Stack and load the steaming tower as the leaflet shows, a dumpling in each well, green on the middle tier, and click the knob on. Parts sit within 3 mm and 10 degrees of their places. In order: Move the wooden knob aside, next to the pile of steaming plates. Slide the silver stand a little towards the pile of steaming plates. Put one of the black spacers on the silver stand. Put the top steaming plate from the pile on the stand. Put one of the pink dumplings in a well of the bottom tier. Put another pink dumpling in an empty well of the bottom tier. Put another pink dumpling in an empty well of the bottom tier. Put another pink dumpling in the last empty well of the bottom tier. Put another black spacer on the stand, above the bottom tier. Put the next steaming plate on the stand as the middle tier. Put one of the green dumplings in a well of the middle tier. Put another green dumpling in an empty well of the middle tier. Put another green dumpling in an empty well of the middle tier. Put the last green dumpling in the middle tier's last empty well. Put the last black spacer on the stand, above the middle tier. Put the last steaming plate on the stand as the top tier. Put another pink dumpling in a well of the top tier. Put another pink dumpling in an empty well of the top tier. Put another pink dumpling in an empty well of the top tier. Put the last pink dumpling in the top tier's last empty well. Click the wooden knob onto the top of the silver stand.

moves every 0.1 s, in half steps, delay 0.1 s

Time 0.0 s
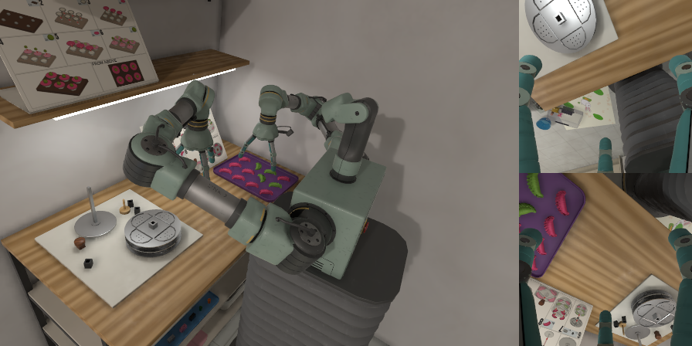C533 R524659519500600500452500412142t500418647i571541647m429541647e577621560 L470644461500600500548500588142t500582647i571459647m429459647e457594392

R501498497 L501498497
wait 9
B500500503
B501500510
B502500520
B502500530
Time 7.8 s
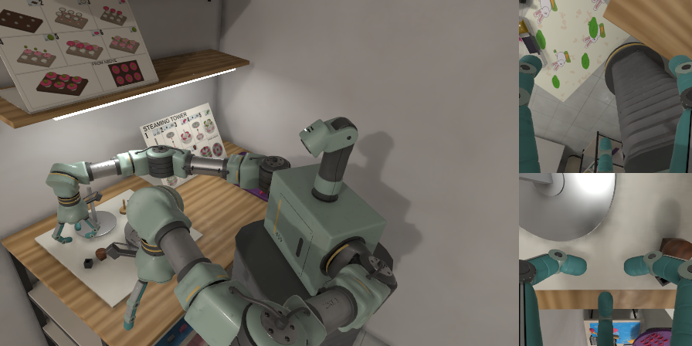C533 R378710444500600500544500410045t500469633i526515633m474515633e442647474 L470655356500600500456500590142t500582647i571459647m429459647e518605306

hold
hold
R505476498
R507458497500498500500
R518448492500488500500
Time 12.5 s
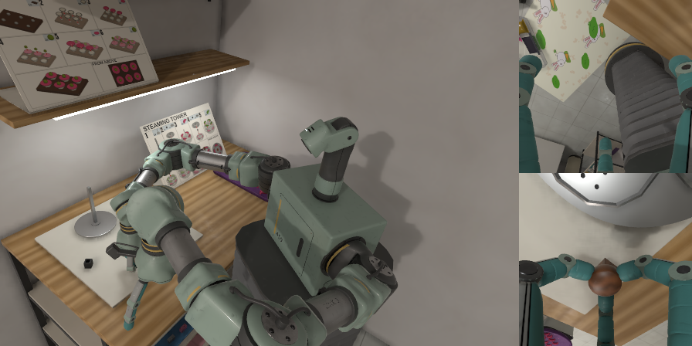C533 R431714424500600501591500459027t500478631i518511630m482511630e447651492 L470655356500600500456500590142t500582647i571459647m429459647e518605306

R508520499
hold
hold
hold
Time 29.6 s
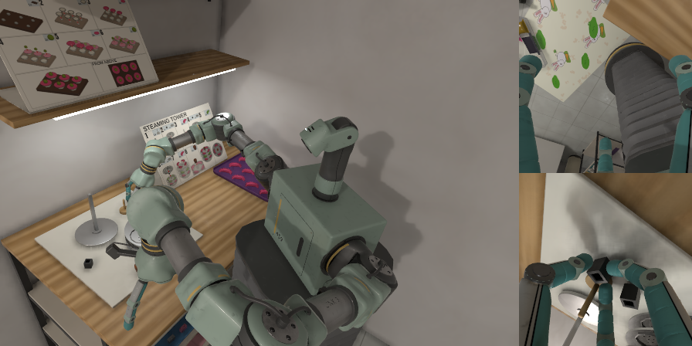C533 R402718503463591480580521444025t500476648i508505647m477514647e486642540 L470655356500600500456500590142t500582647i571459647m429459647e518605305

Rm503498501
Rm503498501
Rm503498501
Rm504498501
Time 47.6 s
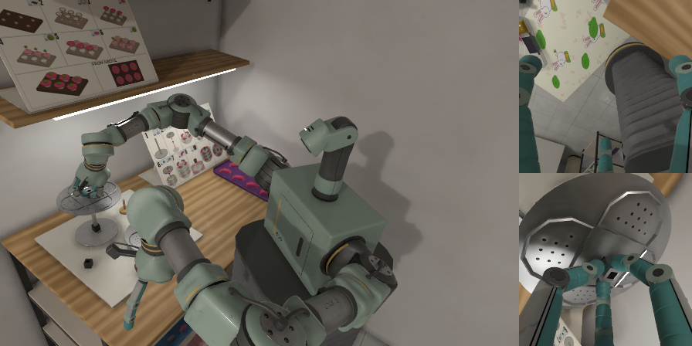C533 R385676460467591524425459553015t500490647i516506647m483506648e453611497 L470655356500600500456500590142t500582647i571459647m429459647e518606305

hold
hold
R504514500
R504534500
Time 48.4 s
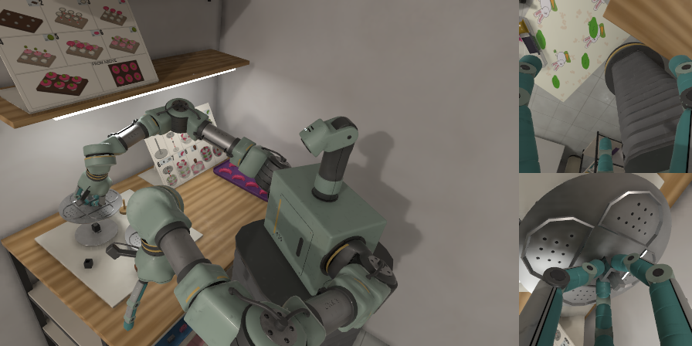C533 R386686460467591524425459553015t500490647i517506648m484506647e452616497 L470655356500600500456500590142t500582647i571459647m429459647e518606305

R504594500
R504586500
R504568500
R504548500
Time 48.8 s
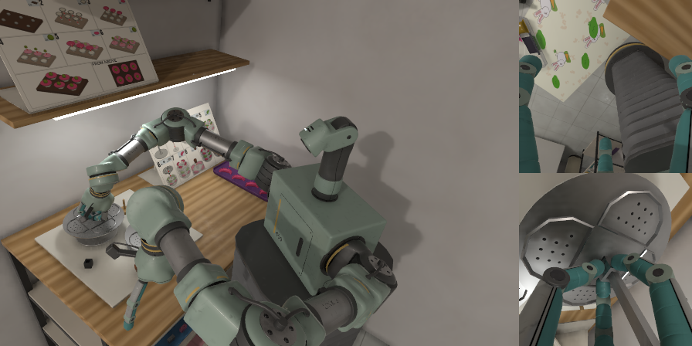C533 R386702460467591524425459553015t500490647i517506648m484506647e450624496 L470655356500600500456500590142t500582647i571459647m429459647e518606305

R504526500
hold
hold
hold
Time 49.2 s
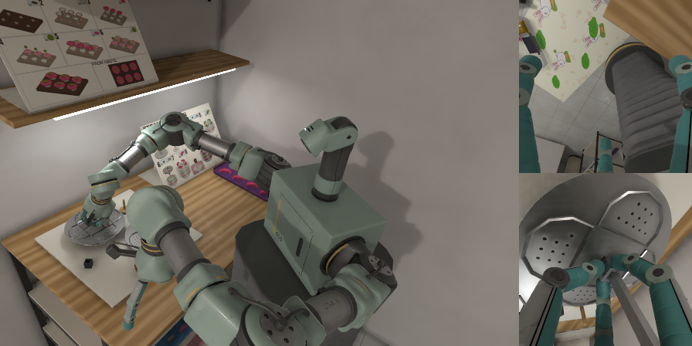C533 R386707460467591524425459552015t500490647i517506648m484506647e449627496 L470655356500600500456500590142t500582647i571459647m429459647e518606305

hold
Rt500501499i507504499m492504499
Rm493504499
Ri507504499m493504499
R502498499t500501500i509505500m491505501
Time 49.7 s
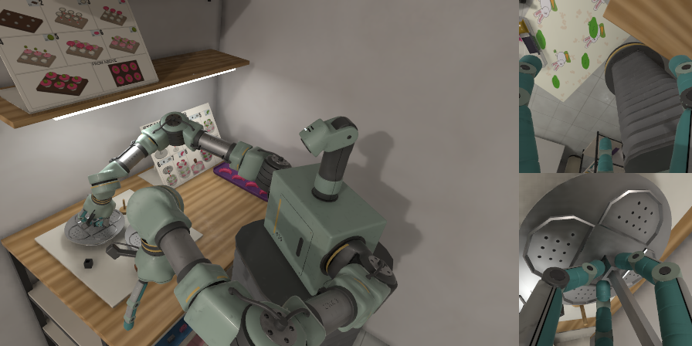C533 R386707460467591524425459553022t500490646i522509647m479509646e449627496 L470655356500600500456500590142t500582647i571459647m429459647e518606305

Ri505503501m495503501
Rt500500501i502501501m498501501
hold
hold
hold
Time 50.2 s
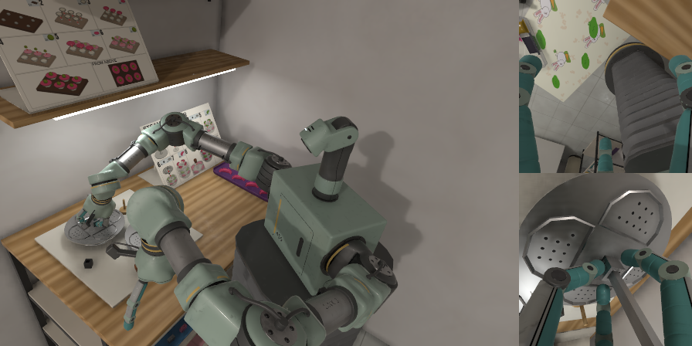C533 R386707460467591524425459553030t500490647i527512647m474512647e449628496 L470655356500600500456500590142t500582647i571459647m429459647e518606305

Rt500500499
R504494498t500487501i507507496m493507496
R509480496t500466499i501504485m499504485
R519464494
R541460504498506501500t500481498i501502497m498502497
R566466521494510501500t500502494i498499503m501500503
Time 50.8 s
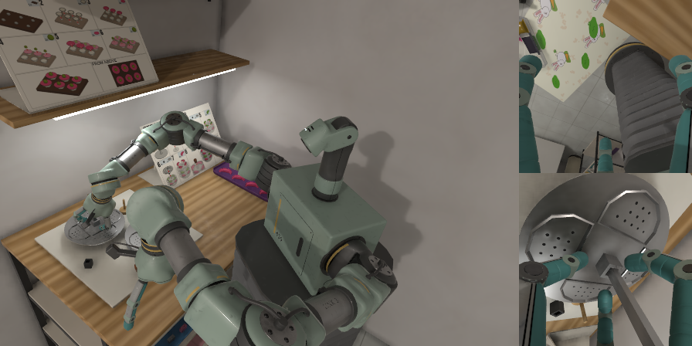C533 R386705459467591524425459553049t500465646i527515635m473515635e449626496 L470655356500600500456500590142t500582647i571459647m429459647e518606305

R592474549490520502500t500518490i488493498m512493498
R616484573486526502500t500499498i499500496m501500496
R629492593484534503500t500496498i503502496m498501496
R634498604483538501500t500498494i505503498m495503498e596546637
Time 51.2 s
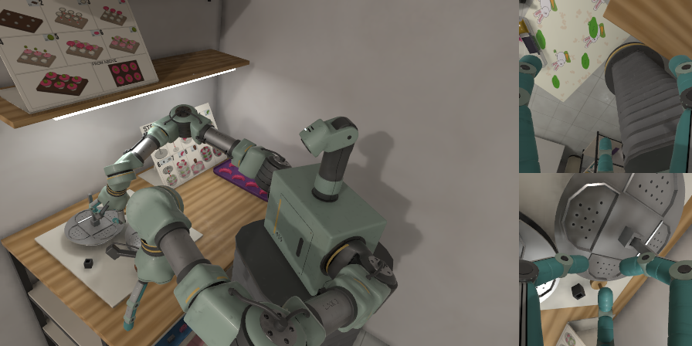C533 R399701465468592523431461561037t500470639i522512635m478512635e456624508 L470655356500600500456500590142t500582647i571459647m429459647e518606305

R631502612483540501500t500504492e611564635
R628506616482540499500t500506496i493496496m506496496
R626508619482540499500t500499501i501500500m499500500
R625508622481542497500t500500499i502501501m498501501
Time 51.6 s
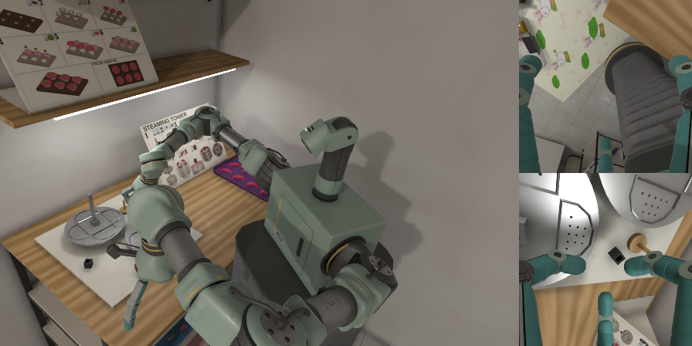C533 R423701485472594519448468580040t500470634i523514631m476513631e480637536 L470654356500600500456500590142t500582647i571459647m429459647e518606305

R621510623483542497500
R619510624485542496500
R620510626485542496500
R620510626486542493500
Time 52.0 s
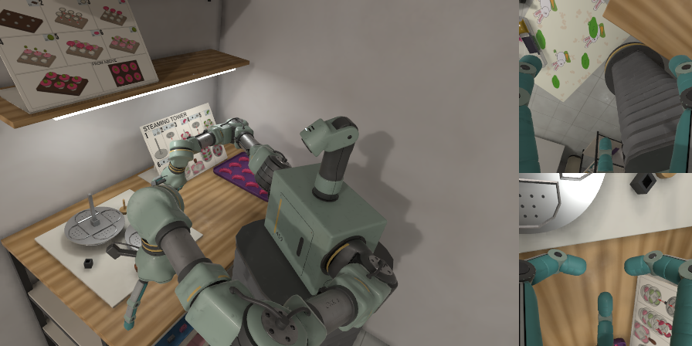C533 R441703503476596515466477591046t500469633i527515633m473515633e502650546 L470655356500600500456500590142t500582647i571459647m429459647e518606305

R619510629486542493500
R617508630486540493500
R615508630489542494500
R615508630488542492500e647508487
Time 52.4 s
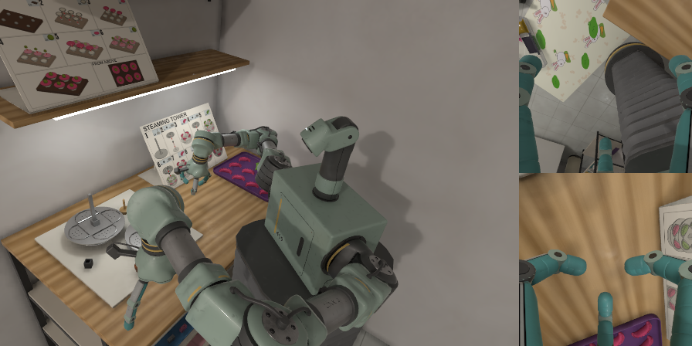C533 R460706523483598511488486598046t500469633i527515633m473515633e532657551 L470655356500600500456500590142t500582647i571459647m429459647e518606305

R616510628488542492500e635504479
R616510628488542492500e620500475
R616510628490542493500e606496472
R615510630492542493500e589492473
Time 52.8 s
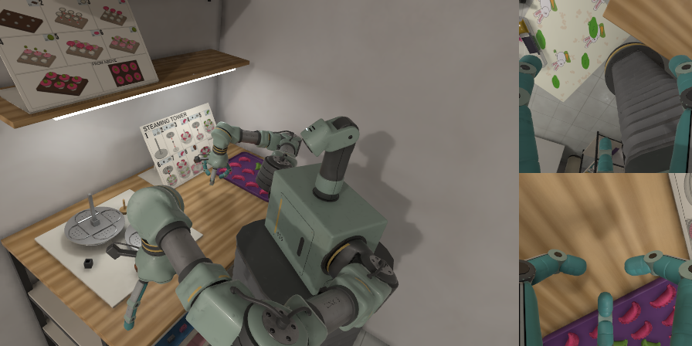C533 R480708544489599507511494599046t500469633i527515633m473515633e556658547 L470655356500600500456500590142t500582647i571459647m429459647e518606305

R615512630492544493500e568492476
R614516629491542491500e556468484
R607516617492540493500e543420494
R598516607495536494500e525400502
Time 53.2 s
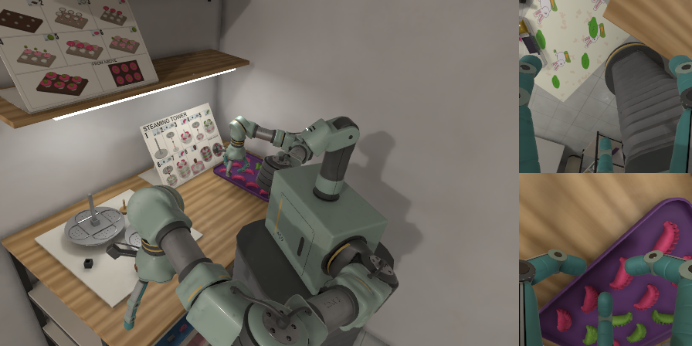C533 R498710566494600503534499594046t500469633i527515633m473515633e569657543 L470654356500600500456500590142t500582647i571459647m429459647e518606305

R588516599498532495500
R580520591498528495500
R566526574498522496500
R547532551498514496500
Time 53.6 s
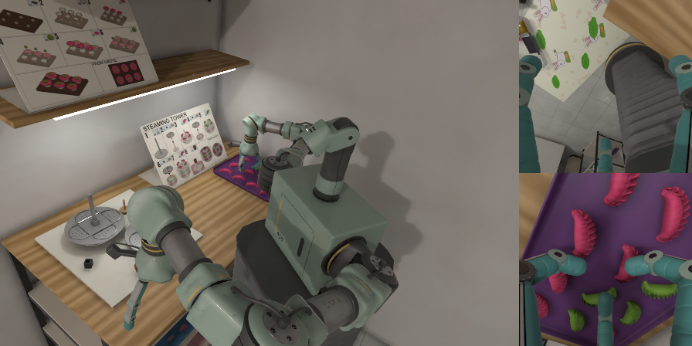C533 R515714584499600500553500585046t500469633i527515633m473515633e572644543 L470655356500600500456500590142t500582647i571459647m429459647e518606305

R528528529499508498500
hold
hold
hold
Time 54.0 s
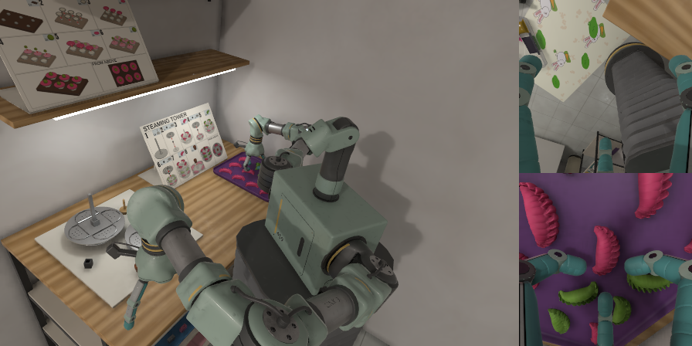C533 R520718589500600499557501582046t500469633i527515633m473515633e572646543 L470655356500600500456500590142t500582647i571459647m429459647e518606306

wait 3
R502498499
R500500500
hold
hold
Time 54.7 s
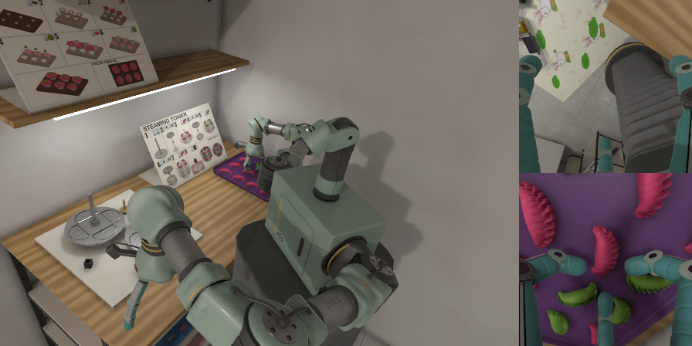C533 R520719589500600500557500582046t500469633i527515633m473515633e572646543 L470655356500600500456500590142t500582647i571459647m429459647e518606305

hold
R496508502
R491520504500498500500
R489530505
R493532503
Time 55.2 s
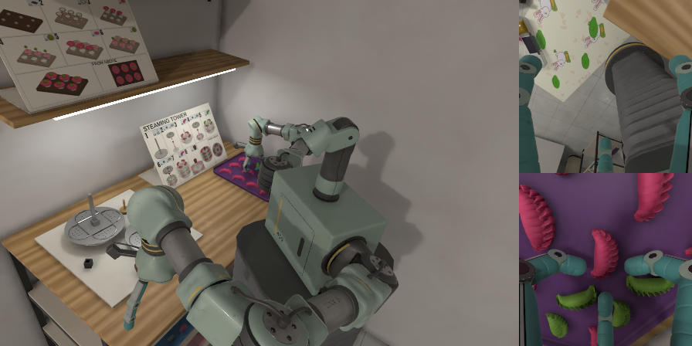C533 R519720590500600500557500582046t500469633i527515633m473515633e570647544 L470655356500600500456500590142t500582647i571459647m429459647e518606305

R498522501
hold
hold
hold
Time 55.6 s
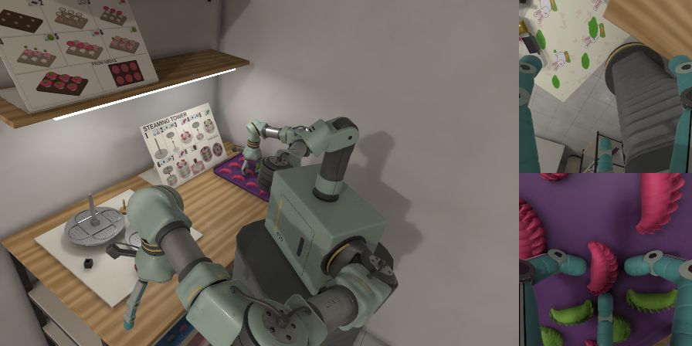C533 R518725590500600500557500582046t500469633i527515633m473515633e569650544 L470655356500600500456500590142t500582647i571459647m429459647e518606305

hold
hold
Rt500507500i492496500m508496500
Rt500510500i490494500m510494500
R502498499t500506500i494496500m505497500
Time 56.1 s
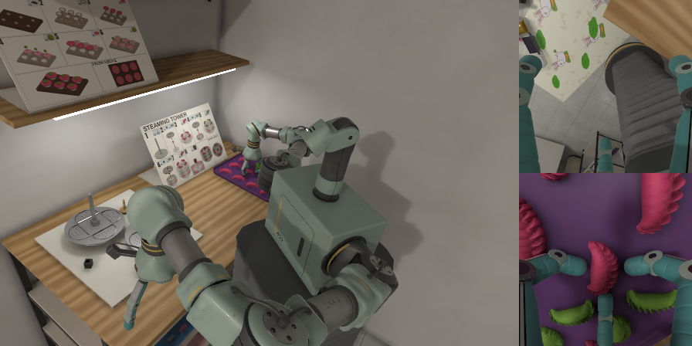C533 R518725590500600500557500582043t500471633i525515633m475514633e569650544 L470655356500600500456500590142t500582647i571459647m429459647e518606305

Rt500503500i496497500m505497500
Rt500503500
hold
Rt500500499i498499499m502499499
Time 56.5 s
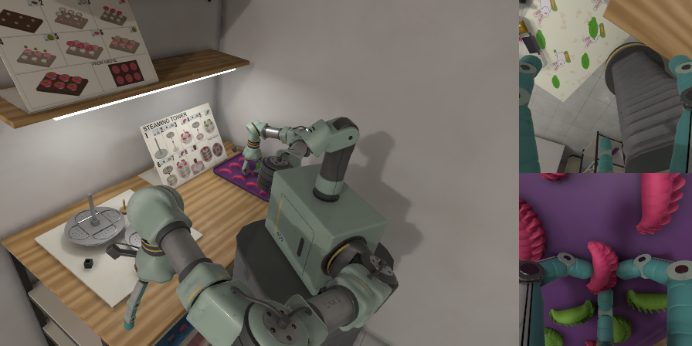C533 R518725590500600500557500582027t500478633i518510633m482510633e569650544 L470655356500600500456500590142t500582647i571459647m429459647e518606305

Rt500502498i494497497m505497497
hold
R502494499
R501480497m503498499e500500500
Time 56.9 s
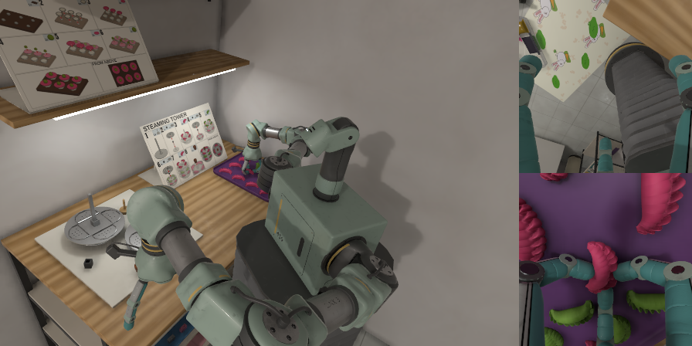C533 R518725590500600500557500582021t500479632i515509632m485509632e569650544 L470655356500600500456500590142t500582647i571459647m429459647e518606305

R497464493e505490498
R478452475500502500500e499478503
R455450452500504500500i499499500e492474506
R425454424500506500500t500501500m501500500e482482508
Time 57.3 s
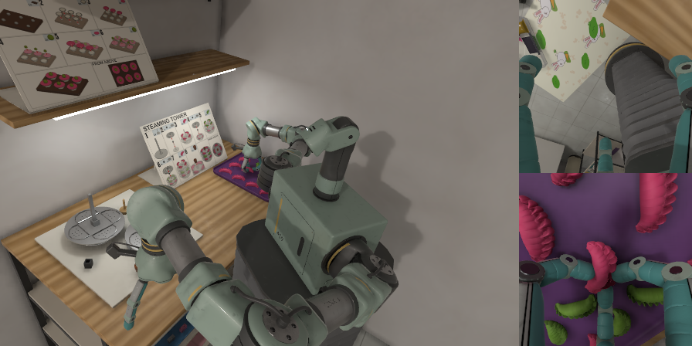C533 R517721589500600500557500582019t500480632i513508631m486508632e569648544 L470655356500600500456500590142t500582647i571459647m429459647e518606305

R402458404500508500500e464490514
R389466388498510501500e447498519
R382472382498512501500t500501500e435502522
R381476380498514501500i500500501m500499500e423508523
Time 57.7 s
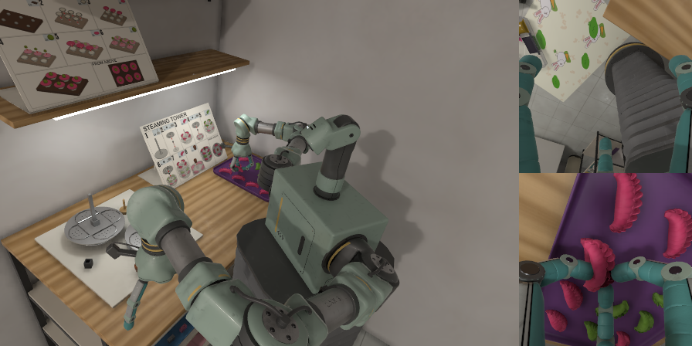C533 R502714575500600500560500580019t500480632i514508632m486508632e565646546 L470654356500600500456500590142t500582647i571459647m429459647e518605305

R383478379499514498500e408512524
R383480379499514498500e392512522
R381482380499512498500e381514518
R381484380498512501500m501500500e367514511
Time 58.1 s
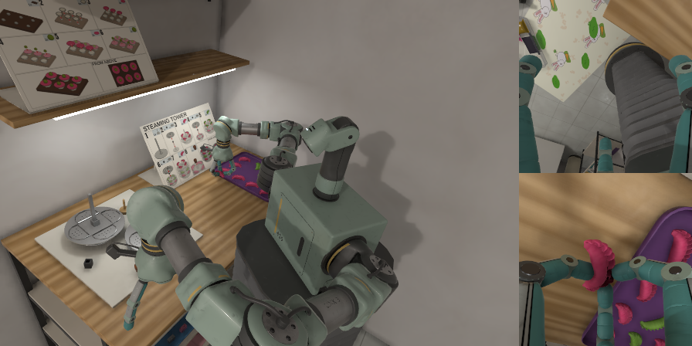C533 R482711556501600500566500575019t500480632i514508633m486508632e551647550 L470655356500600500456500590142t500582647i571459647m429459647e518606305

R381486380498512501500e362510505
R383486379500512500500e356508496
R383486379500512500500
R382484378500512500500
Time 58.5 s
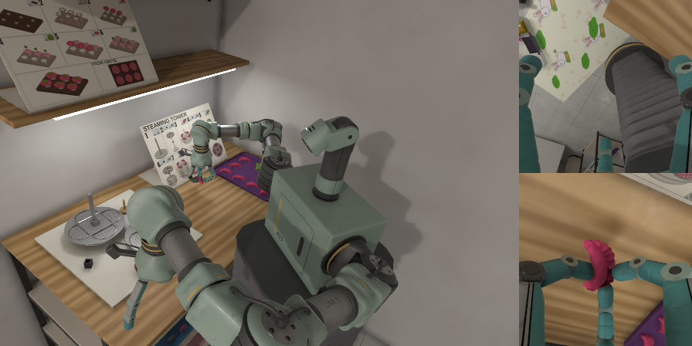C533 R461709537501600499571500570019t500480632i514508633m486508633e529649552 L470655356500600500456500590142t500582647i571459647m429459647e518606305

R380486378500512500500
R380486378500512500500
R383486379498512501500
R383486379498512501500
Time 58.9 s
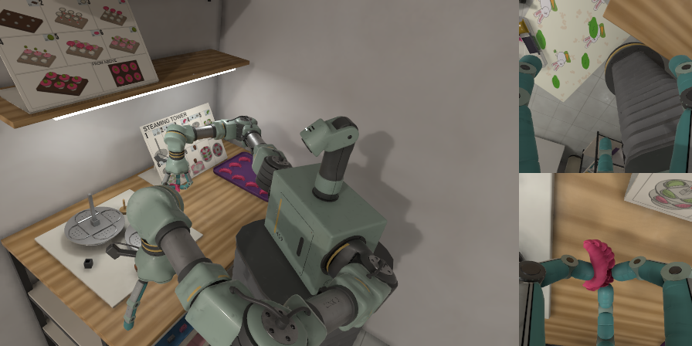C533 R441707517502600499576499565019t500480632i514508633m486508633e503646547 L470655356500600500456500590142t500582647i571459647m429459647e518606305

R383488379498514501500
R383490379500514500500e357456400
R383492379500512500500e362460387
R387494384500512500500e377464382
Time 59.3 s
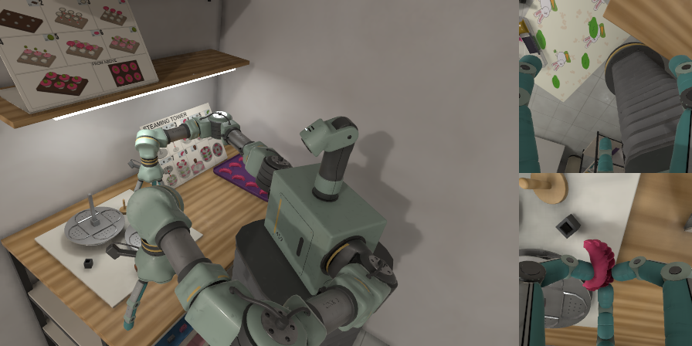C533 R420706498503600499580499559019t500480632i514508633m486508633e479639535 L470655356500600500456500590142t500582647i571459647m429459647e518606305

R395498392498510501500e392480382
R411504408498508501500
R431514428499506503500
R457524453
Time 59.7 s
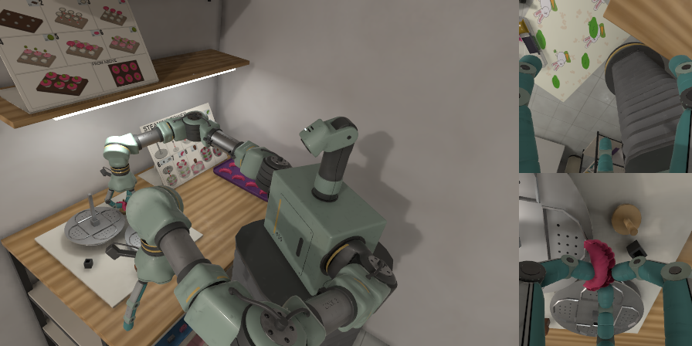C533 R402706480504600498584498554019t500480632i514508633m486508633e460634517 L470655356500600500456500590142t500582647i571459647m429459647e518606305

R480530474
R493524490
hold
hold
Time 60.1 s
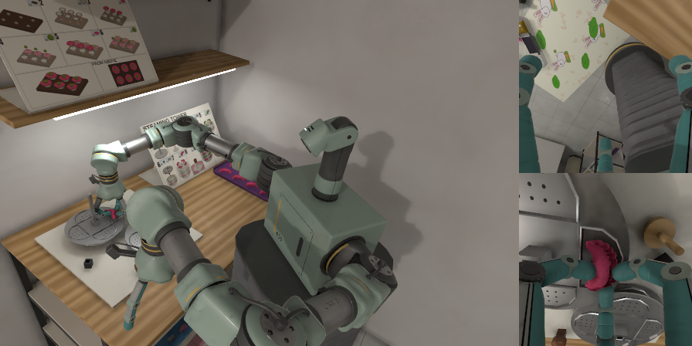C533 R396711474503600498585499553019t500480632i514508633m486508633e455636509 L470655356500600500456500590142t500582647i571459647m429459647e518606305

hold
hold
hold
R504496500
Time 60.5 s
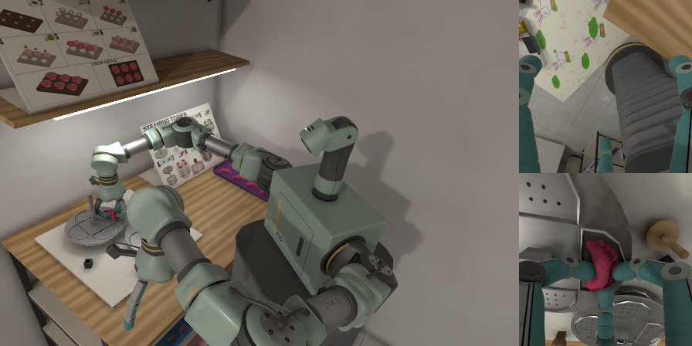C533 R396712474502600498585499553019t500480632i514508633m486508633e455637509 L470655356500600500456500590142t500582647i571459647m429459647e518606305

hold
R504494500
hold
hold
R504496498
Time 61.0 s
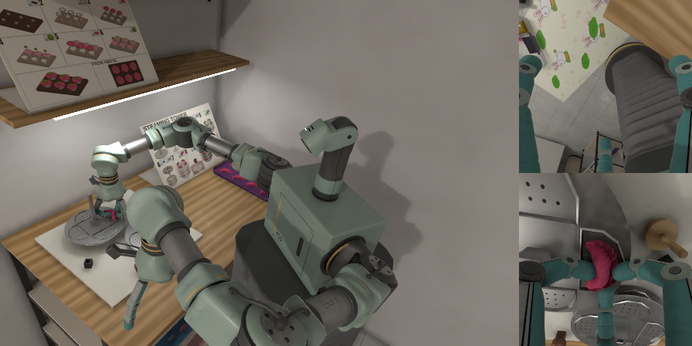C533 R396711474502600498585499553019t500480632i514508633m486508633e455637510 L470655356500600500456500590142t500582647i571459647m429459647e518606305

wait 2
Rt500499500i500500499m499500500
Rt500495501i505503500m494503501
Rt500491501i511506500m489506500
Rt500490501i512507500m489507500
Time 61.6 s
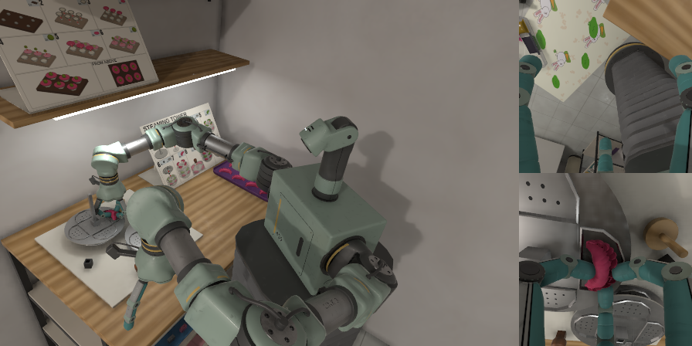C533 R396711474502600498585499553022t500479633i515509633m485509633e455637510 L470655356500600500456500590142t500582647i571459647m429459647e518606305

hold
Rt500497500i504502500m496502500
R504486500t500500499
R504470500
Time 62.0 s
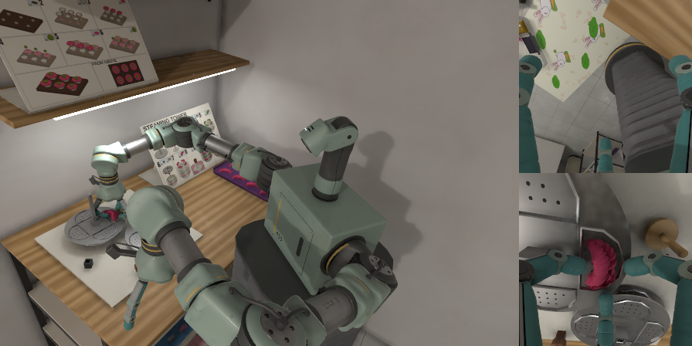C533 R396711474502600498585499553045t500469633i526515633m474515633e455637509 L470655356500600500456500590142t500582647i571459647m429459647e518606305

R516458511500498500500
R535456528500492500500
R562464556500482500500
R590476583500472500500
